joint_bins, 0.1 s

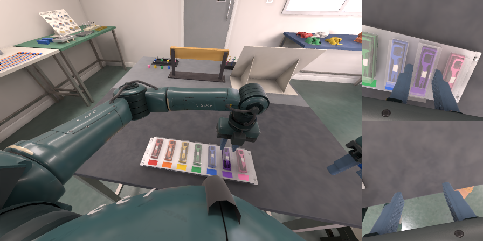R joints 120 86 -114 124 -85 94 34, 337 -370 140, 0 0 -100, 6 -100 0, 60. L joints 78 0 -83 88 -103 97 90, 392 -88 72, 1 1 -100, 6 -100 -1, 30. Torso joints 389. Base. Head 13 46. Camera 108 18 468, 68 16 -72, 22 -97 0

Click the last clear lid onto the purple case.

128 128 128 128 128 128 128 139 127 127 127 127 127 127 128 48 128 128 128 128 128 128
